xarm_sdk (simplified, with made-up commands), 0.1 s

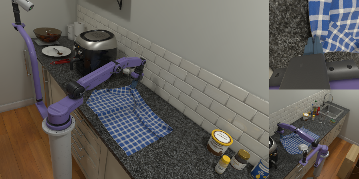R 628 137 51, -18 0 -98, -98 -9 18, 4. Camera -245 -765 809, 60 60 -53, 77 -62 16
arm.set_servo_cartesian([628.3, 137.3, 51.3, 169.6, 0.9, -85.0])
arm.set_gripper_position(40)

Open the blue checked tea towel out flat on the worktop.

arm.set_servo_cartesian([629.3, 137.4, 50.9, 169.8, 0.8, -85.2])
arm.set_gripper_position(0)
